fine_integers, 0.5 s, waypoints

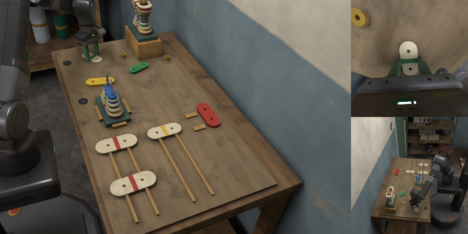R 397 476 25, -1 0 -100, -81 -58 1, 45. Camera 250 -843 823, 29 69 -67, 93 -36 4
39659,47632,2459,27911,-14317,-51,4455

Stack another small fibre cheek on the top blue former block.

39597,43699,7659,27514,-15148,12,3162
